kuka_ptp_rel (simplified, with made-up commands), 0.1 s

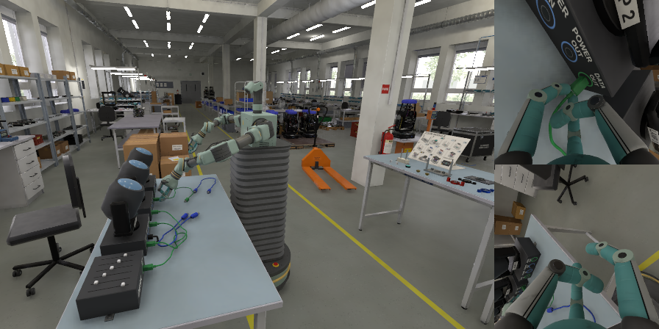R joints 74 83 -88 132 63 -68 -98, 465 -382 1019, 65 1 -76, -76 0 -65, 36, tips 0 29 102, 21 13 147, -22 13 146. L joints 77 34 -104 82 56 -57 -92, 683 217 894, 63 0 -78, 78 0 63, 26, tips 0 -28 102, 11 -13 147, -11 -14 147. Torso joints 439. Base. Camera 582 1650 1505, -27 -92 -29, -96 28 1

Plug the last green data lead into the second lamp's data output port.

R: PTP_REL {A1 0.00, A2 0.21, A3 0.01, A4 0.29, A5 -0.09, A6 -0.02, A7 0.11}
R: GRIP(36.0)
L: PTP_REL {A1 0.05, A2 0.19, A3 0.03, A4 0.46, A5 -0.16, A6 -0.25, A7 0.32}
L: GRIP(40.2)
L: SET_index({index_x 1.6, index_y 0.6, index_z -0.9})
L: SET_middle({middle_x -1.8, middle_y 0.5, middle_z -0.9})
SET_base({forward 0.2, left 0.0, turn_left -0.05})
